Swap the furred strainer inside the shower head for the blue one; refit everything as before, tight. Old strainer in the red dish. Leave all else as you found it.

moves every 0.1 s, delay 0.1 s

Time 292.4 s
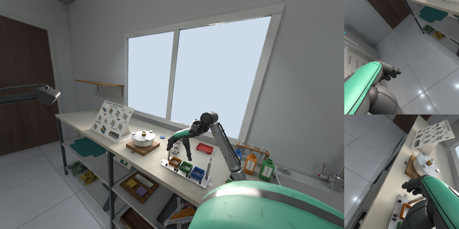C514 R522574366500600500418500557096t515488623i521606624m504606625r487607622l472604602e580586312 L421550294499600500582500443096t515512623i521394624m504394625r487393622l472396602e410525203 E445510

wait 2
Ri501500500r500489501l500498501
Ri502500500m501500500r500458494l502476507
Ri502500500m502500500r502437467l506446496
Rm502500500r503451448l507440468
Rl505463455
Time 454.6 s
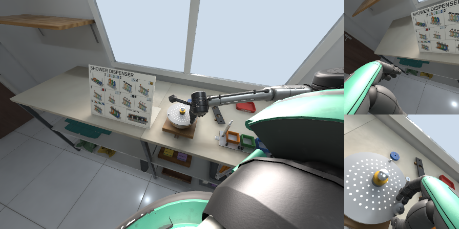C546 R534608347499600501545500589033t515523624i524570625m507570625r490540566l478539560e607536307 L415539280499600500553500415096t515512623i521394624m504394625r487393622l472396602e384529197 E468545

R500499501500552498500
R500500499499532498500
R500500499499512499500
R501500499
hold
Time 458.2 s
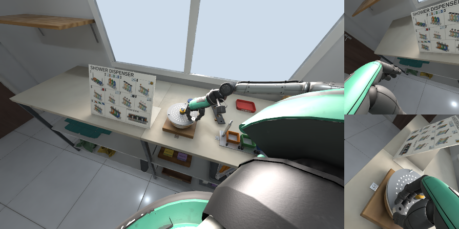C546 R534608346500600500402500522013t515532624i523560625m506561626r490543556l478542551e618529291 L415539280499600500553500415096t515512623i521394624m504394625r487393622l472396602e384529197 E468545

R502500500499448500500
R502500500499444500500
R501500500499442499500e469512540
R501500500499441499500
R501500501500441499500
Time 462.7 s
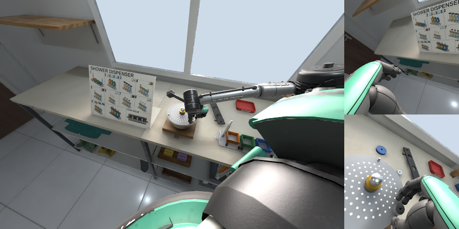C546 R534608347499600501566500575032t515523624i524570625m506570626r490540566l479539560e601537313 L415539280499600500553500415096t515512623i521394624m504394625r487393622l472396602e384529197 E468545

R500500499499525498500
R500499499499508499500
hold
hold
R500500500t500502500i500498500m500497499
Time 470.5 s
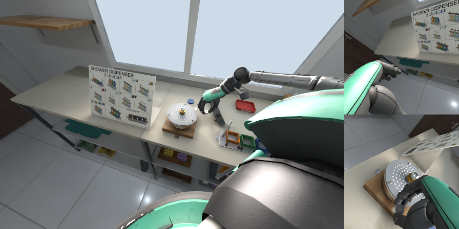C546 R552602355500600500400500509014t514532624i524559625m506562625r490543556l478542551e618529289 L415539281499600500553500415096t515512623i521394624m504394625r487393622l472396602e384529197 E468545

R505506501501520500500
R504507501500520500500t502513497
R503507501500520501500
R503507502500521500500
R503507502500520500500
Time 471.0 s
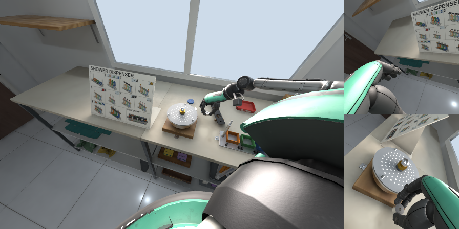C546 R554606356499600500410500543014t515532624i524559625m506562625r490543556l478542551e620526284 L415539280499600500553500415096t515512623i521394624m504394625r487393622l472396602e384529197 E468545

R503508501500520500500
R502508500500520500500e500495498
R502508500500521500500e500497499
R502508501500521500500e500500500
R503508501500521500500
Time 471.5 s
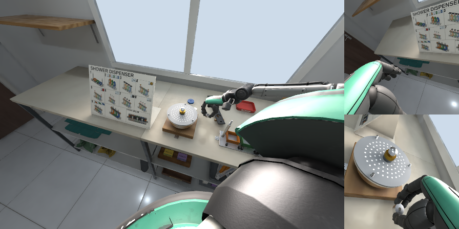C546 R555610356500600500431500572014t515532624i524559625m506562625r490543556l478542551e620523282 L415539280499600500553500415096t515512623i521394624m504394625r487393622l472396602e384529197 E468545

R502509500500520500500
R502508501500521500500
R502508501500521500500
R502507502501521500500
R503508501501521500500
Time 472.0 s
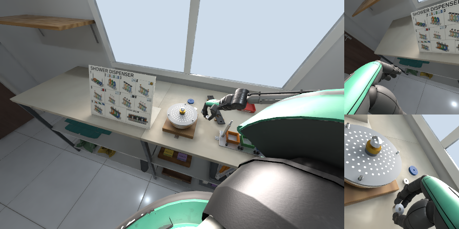C546 R557615357500600500461500592014t515532624i524559625m506562625r490543556l478542551e621525283 L415539280499600500553500415096t515512623i521394624m504394625r487393622l472396602e384529197 E468545

R503508501500521500500
R502508501500520500500
R502512501500518500500
R502524501500512500500
R502534501499506500500
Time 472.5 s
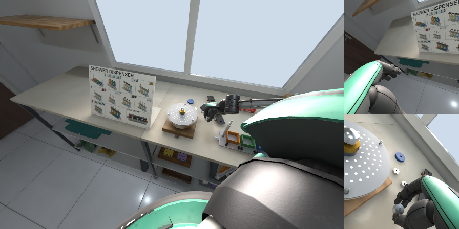C546 R558619358500600501495499600014t515532624i524559625m506562625r490543556l478542551e619529287 L415539280499600500553500415096t515512623i521394624m504394625r487393622l472396602e384529197 E468545

R501535500t502513495
R501527499t503516494i498493498m499491496
R500514499t503517494
Rt502517494i498491497m500490496
Rt502518494
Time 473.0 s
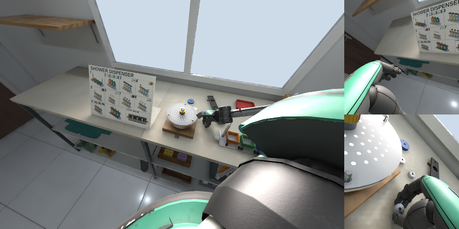C546 R558633358500600500500500600013t516532624i523559625m506561625r490543556l478542551e616533295 L415539280499600500553500415096t515512623i521394624m504394625r487393622l472396602e384529197 E468545

Rt501518494
Rt501516494i499492497m499491496
Rt500508498i499497499m499496499
R500499499t501500500i500501500m500501500
R500498499t500499500i500501500
Rt500499500i500502500m501502500
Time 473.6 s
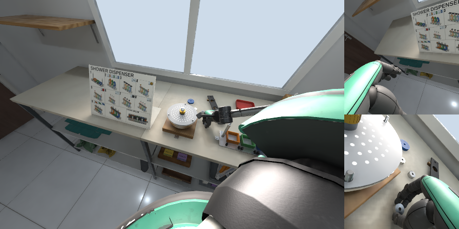C546 R558632358500600500500500600016t516531624i524561625m506562625r490543556l478542551e616533295 L415539280499600500553500415096t515512623i521394624m504394625r487393622l472396602e384529197 E468545

R500495500t500498500i500502500m500502500
R500489500t500497500i500504500m500504500
R499477500500495500500t499492500i500509500m500508500r500499502l500498504
R498465500500488500500t499494500r500498506l500499503
R496458500501482500500m500504500r500499504l501498506e512488473
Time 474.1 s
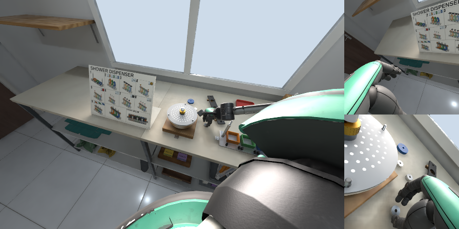C546 R558626358500600500496500600029t515525624i524568625m507569625r490542558l478541553e617531292 L415539280499600500553500415096t515512623i521394624m504394625r487393622l472396602e384529197 E468545

R493457501501481500500l501499503e510490475
R490457502500481500500r500500502l500500503
R488459502500481500500l500500502
R483461502500481500500r500500502
R475467502500481500500r500500502l500500502
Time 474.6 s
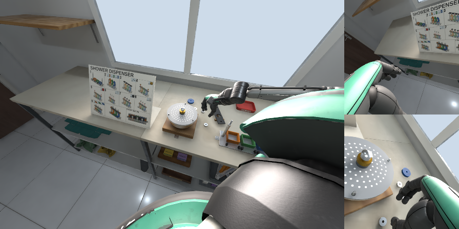C546 R554605358500600501464499593034t515523624i524571625m507571625r490541563l478540558e621525282 L415539280499600500553500415096t515512623i521394624m504394625r487393622l472396602e384529197 E468545

R468474503500481500500r500500502l501500501
R462482504500481500500r500500502l501500501
R459489504499481500500
R458492504500481500500r500499501
R458495503500481501500r500499501
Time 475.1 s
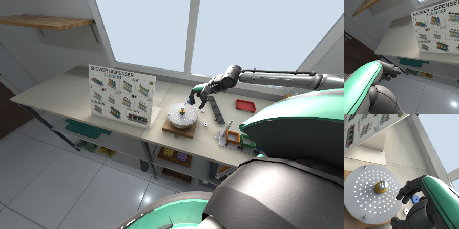C546 R536594359500600500435500576034t515523624i524571625m507571625r490541565l479540559e618526289 L415539280499600500553500415096t515512623i521394624m504394625r487393622l472396602e384529197 E468545

R458498503500481501500
R469507502500481500500
R484516502501481500500
R496522501500481500500
R501522500500481500500
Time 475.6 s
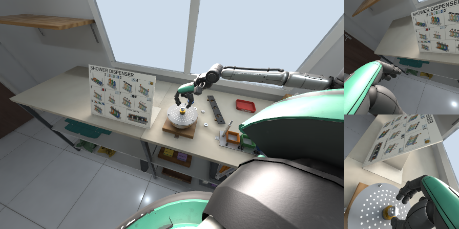C546 R521597361500600500414500550034t515523624i524571625m507571625r490540566l479540559e611532302 L415539280499600500553500415096t515512623i521394624m504394625r487393622l472396602e384529197 E468545

R502515500500487500500
R501507500501494500500
hold
hold
hold
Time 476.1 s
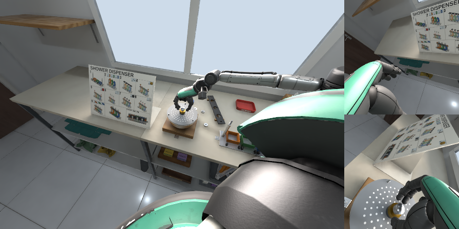C546 R521603361500600500407500536034t515523624i524571625m507571625r490540566l479540559e609534304 L415539280499600500553500415096t515512623i521394624m504394625r487393622l472396602e384529197 E468545

Rt500503501i500496500m500496500
Rt500504501i500495500m500495500
Rt500504500i500495500m500495500
Rt500506500i500495500m500494500
Rt500506500i500495500m500494500
Ri500495500m500494500
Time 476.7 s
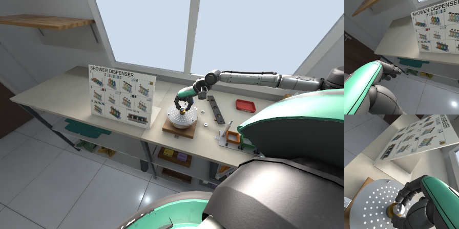C546 R521603361500600500407500536023t515527625i524565626m507565626r490540566l479540559e609534304 L415539280499600500553500415096t515512623i521394624m504394625r487393622l472396602e384529197 E468545

Rt500505500i500494500m500500499
Rt500502499i500499500m500498499
Rt500508498i499497499m499495498r500500499
Rt501511497i499495498m499492498r500500497l500500497
Rt501511497
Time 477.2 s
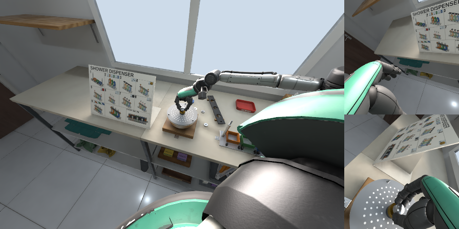C546 R521603361500600500407500536016t515532625i524561626m506563626r490540565l479540559e609534304 L415539280499600500553500415096t515512623i521394624m504394625r487393622l472396602e384529197 E468545

Rr500500497
Ri499495498r500500497l501501498
Rr500500497l501501498
Rr500500497l500501498
Rt500511496m500493497r500500497l500500498
Rt501519493i498490497m500489495r500501498l500500498
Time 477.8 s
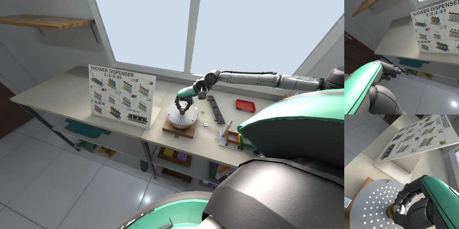C546 R521603361500600500407500536014t515532625i524561625m506562626r490540560l479541554e609534304 L415539280499600500553500415096t515512623i521394624m504394625r487393622l472396602e384529197 E468545

Rt503528488i498486495m499485493l500501498
Rr500501499
R500498500r499501498l500501499
R500496500i497487495m500485493l500500499
R500493500r500501499
R500491500t503528488i497486494r500502499
R500488500500500500500t503532486i497484494m500482491
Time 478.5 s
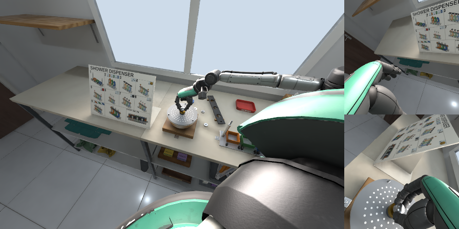C546 R521602360500600500407500536013t515533624i524560625m505562626r490542557l478542551e610534304 L415539280499600500553500415096t515512623i521394624m504394625r487393622l472396602e384529197 E468545

R500486500t504535483i496482493m500480490
R500491499t503536481i496483492m500480489
R500495499t502529487i497487494m500483491l500501499
R500498500t501525489i498488495m500485492
hold
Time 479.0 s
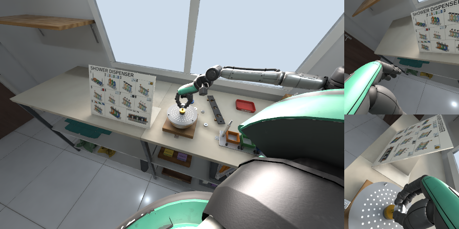C546 R521598361500600500407500536011t516534624i524559625m506561626r490543556l478542551e610533303 L415539280499600500553500415096t515512623i521394624m504394625r487393622l472396602e384529197 E468545

Rt501526489
hold
R505498501500502500500t500523491i497490496m500487494
R520492506500509500500t499518494i497492498m500489496
R536488511500516500500t499514495i498494498m500491496
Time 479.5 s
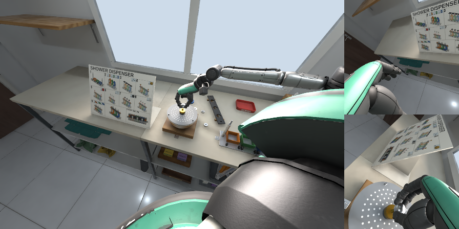C546 R523597361500600500408500538012t515534624i524559625m506562626r490543556l478542550e611532301 L415539280499600500553500415096t515512623i521394624m504394625r487393622l472396602e384529197 E468545

R547493514500519501500t500512496i499494498m500492496
R550504515500519501500t501511497i499495498m500492497
R550514515500519500500t501510497m500493497e511494480
R546523513500519499500t501510497i499497499m500492497
R537532511500519500500t501509497m500493497
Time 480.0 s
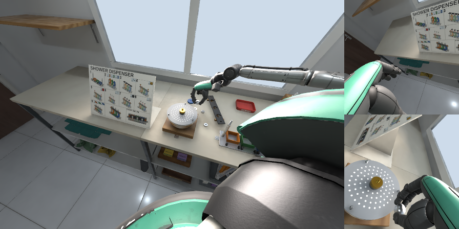C546 R544597367499600500423499563013t514532624i524559625m506562626r490543556l478542550e617528292 L415539280499600500553500415096t515512623i521394624m504394625r487393622l472396602e384529197 E468545

R529542509500519500500t501509498
R523547507500519500500t501510497i499496499
R518548505500519499500t501511497
R510545502500520499500t501512496i499495498m500492497
R503541500500519500500t501512497
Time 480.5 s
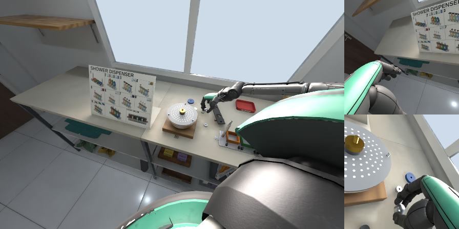C546 R558618372500600500448500585014t514532624i524559625m506562625r490543556l478542550e617529293 L415539280499600500553500415096t515512623i521394624m504394625r487393622l472396602e384529197 E468545

R500533499500519500500
R499525500500517500500
R499512501501511500500t501511497i499496499m500493497
Rt501508498i499497500m500494498l501499501
Rt501510497
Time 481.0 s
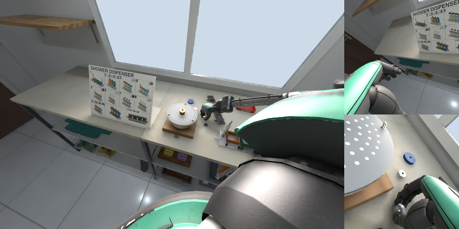C546 R559633372499600500475500597014t514532624i524559625m506562625r490543556l478542550e613534299 L415539280499600500553500415096t515512623i521394624m504394625r487393622l472396602e384529197 E468545

Rt501511497i499496499
Rt501510497
R500501499t500505499i500498499m500497499
R500499499t500499500i500501500m500501500
Ri500501500
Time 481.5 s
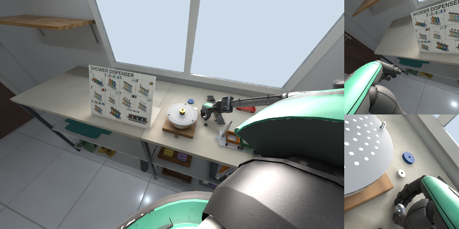C546 R559633372500600501475499597014t515532624i524560625m506562626r490543556l478542551e613534299 L415539280499600500553500415096t515512623i521394624m504394625r487393622l472396602e384529197 E468545

R500499500t500498500i500502500m500502500
R500494500t500498500i500503500m500502500
R500488500t500496500i500504500m500504500
R498472500500505500500t500491500i500510500m500508500r500498503l500499501
R495456499500512500500t501489500i500512500m500511500r500499503l500498505
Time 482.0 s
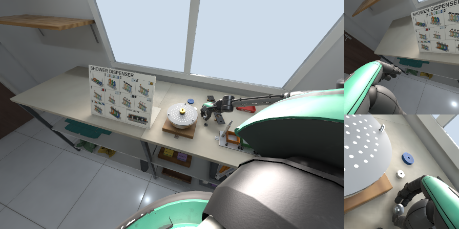C546 R559630372500600500475500597021t514528624i524563625m506566626r490543556l478542551e614533298 L415539280499600500553500415096t515512623i521394624m504394625r487393622l472396602e384529197 E468545

R489445498500517500500r500498506l500499504
R484443496500518500500r500499503l500499503
R475447494500518500500r500500502l500500502
R467453491499518500500m500500499r500500502
R457465488499518500500l501500502
